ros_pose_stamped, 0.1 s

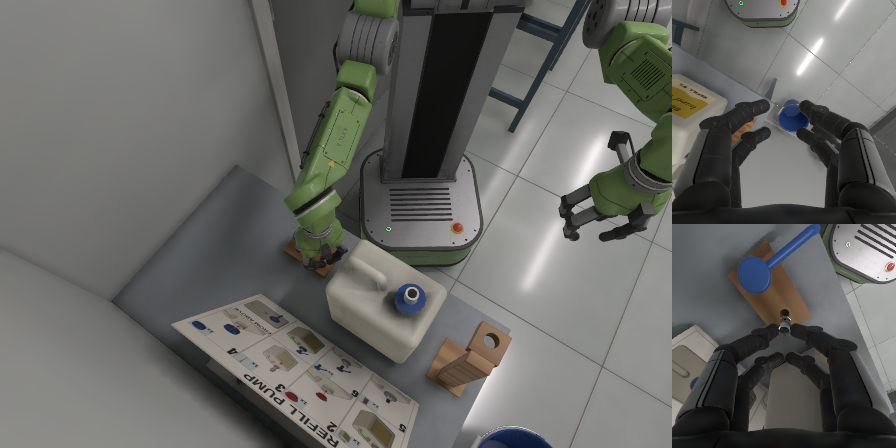R 462 -330 810, 0 0 -100, -38 92 0, 9, tips 19 -12 147, 18 14 147, -18 9 145, -18 -8 145. L 499 122 1030, 0 0 -100, 4 100 0, 32, tips 18 24 147, 18 -24 147, -18 -24 147, -18 24 147. Base. Camera 790 -267 1657, -43 -4 -90, 0 100 -4
right_pose: {position: {x: 0.4616, y: -0.3298, z: 0.8095}, orientation: {x: 0.196, y: -0.981, z: -0.001, w: 0.000}}
right_gripper: {position: 0.0093}
right_thumb: {thumb_x: 0.0189, thumb_y: -0.0115, thumb_z: 0.1471}
right_index: {index_x: 0.0184, index_y: 0.0138, index_z: 0.1466}
right_middle: {middle_x: -0.0184, middle_y: 0.0088, middle_z: 0.1450}
right_ring: {ring_x: -0.0184, ring_y: -0.0079, ring_z: 0.1451}
left_pose: {position: {x: 0.4990, y: 0.1221, z: 1.0295}, orientation: {x: 0.021, y: 1.000, z: 0.001, w: 0.002}}
left_gripper: {position: 0.0318}
left_thumb: {thumb_x: 0.0184, thumb_y: 0.0241, thumb_z: 0.1468}
left_index: {index_x: 0.0184, index_y: -0.0238, index_z: 0.1467}
left_middle: {middle_x: -0.0184, middle_y: -0.0238, middle_z: 0.1466}
left_ring: {ring_x: -0.0184, ring_y: 0.0238, ring_z: 0.1467}
base: {forward: 0.0000, left: 0.0000, turn_left: 0.000}

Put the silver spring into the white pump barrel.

right_pose: {position: {x: 0.4653, y: -0.3267, z: 0.8603}, orientation: {x: 0.203, y: -0.979, z: -0.001, w: 0.001}}
right_gripper: {position: 0.0000}
right_thumb: {thumb_x: 0.0189, thumb_y: -0.0077, thumb_z: 0.1458}
right_index: {index_x: 0.0184, index_y: 0.0079, index_z: 0.1447}
right_middle: {middle_x: -0.0184, middle_y: 0.0087, middle_z: 0.1450}
right_ring: {ring_x: -0.0184, ring_y: -0.0086, ring_z: 0.1445}
left_pose: {position: {x: 0.4991, y: 0.1222, z: 1.0295}, orientation: {x: 0.021, y: 1.000, z: 0.000, w: 0.003}}
left_gripper: {position: 0.0320}
left_index: {index_x: 0.0184, index_y: -0.0238, index_z: 0.1472}
left_middle: {middle_x: -0.0184, middle_y: -0.0241, middle_z: 0.1467}
left_ring: {ring_x: -0.0184, ring_y: 0.0241, ring_z: 0.1468}
base: {forward: 0.0001, left: 0.0000, turn_left: 0.000}
